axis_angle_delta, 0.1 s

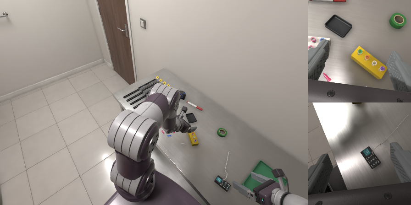R 381 -125 1079, 25 63 -74, 89 -45 -8, 94. L 500 230 1028, 76 -12 -64, -16 -99 0, 94. Camera 1 52 1764, 50 44 -75, 67 -75 0

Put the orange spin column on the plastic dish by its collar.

right position: 0.0 0.0 0.0; rotation: 0.78 -0.28 0.57 0.1
left position: 1.7 -2.0 -4.0; rotation: 0.03 0.51 -0.86 2.9
